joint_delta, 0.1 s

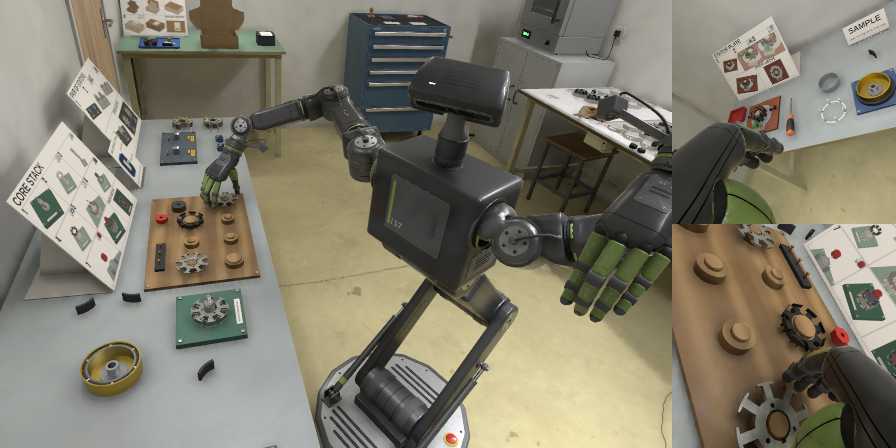R joints 76 119 -95 91 131 -49 -62, 234 -619 23, 0 0 -100, 97 26 0, 91, tips 15 -6 125, 21 100 125, 4 100 125, -13 100 122, -28 100 105. L joints 30 124 17 97 125 -93 15, 280 402 439, 0 0 -100, -100 0 0, 96, tips 15 12 123, 21 -106 124, 4 -106 125, -13 -107 122, -28 -104 102. Torso joints 346. Base. Camera 804 495 774, -57 -60 -56, -76 65 7

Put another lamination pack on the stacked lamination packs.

R499499501501498502503501t500500500i500500500m500501500r500500500l500500500 B500500500
